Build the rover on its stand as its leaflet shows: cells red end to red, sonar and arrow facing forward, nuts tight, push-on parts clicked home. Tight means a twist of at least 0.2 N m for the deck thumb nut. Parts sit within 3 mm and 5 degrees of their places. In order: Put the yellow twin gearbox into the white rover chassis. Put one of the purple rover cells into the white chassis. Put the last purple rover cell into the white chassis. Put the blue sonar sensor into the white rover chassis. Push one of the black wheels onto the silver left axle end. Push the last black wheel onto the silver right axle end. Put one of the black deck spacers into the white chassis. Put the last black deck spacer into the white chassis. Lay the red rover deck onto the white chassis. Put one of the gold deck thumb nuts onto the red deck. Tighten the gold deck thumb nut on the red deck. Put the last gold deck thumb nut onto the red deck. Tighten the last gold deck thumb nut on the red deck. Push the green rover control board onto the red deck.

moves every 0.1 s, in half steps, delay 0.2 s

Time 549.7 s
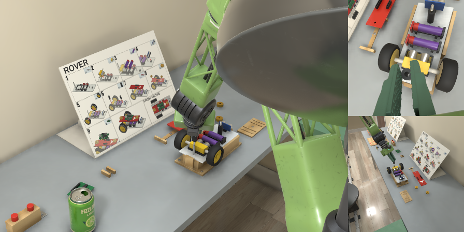C532 R525720575509577563599500486014e543570484

hold
hold
R500508500
R500516500
R500524500
R500528500
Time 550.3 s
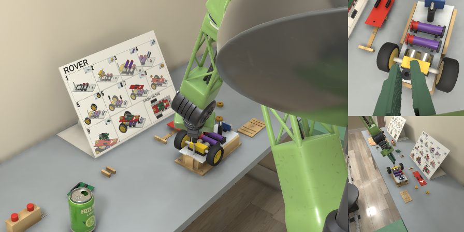C532 R525721575509577563599500486014e543571485

R500532500
R500532500
R500526500
R500520500
R500516500
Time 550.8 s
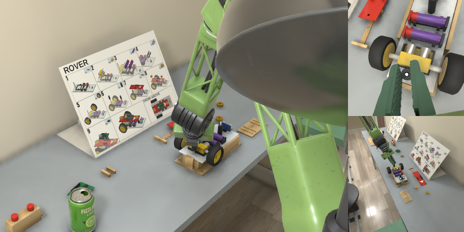C532 R525729575509577563599500486014e540575490

R500510500
R500506500
hold
hold
R500500500
